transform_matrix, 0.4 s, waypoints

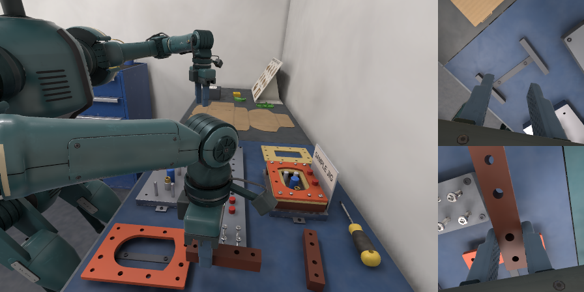R 496 -275 868, 1 0 -100, -7 -100 0, 26. L 408 287 977, 0 0 -100, 61 -79 0, 40. Base. Camera 522 -551 1202, -5 90 -43, 100 7 4
right matrix: 0.998 -0.066 0.010 0.496 -0.066 -0.998 -0.002 -0.275 0.010 0.002 -1.000 0.868; gripper: 0.026
left matrix: 0.792 0.610 0.000 0.408 0.610 -0.792 -0.002 0.287 -0.001 0.001 -1.000 0.977; gripper: 0.040
base: 0.000 0.000 0.000

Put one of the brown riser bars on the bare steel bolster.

right matrix: 1.000 -0.029 0.003 0.395 -0.029 -1.000 0.003 -0.151 0.003 -0.003 -1.000 0.898; gripper: 0.000
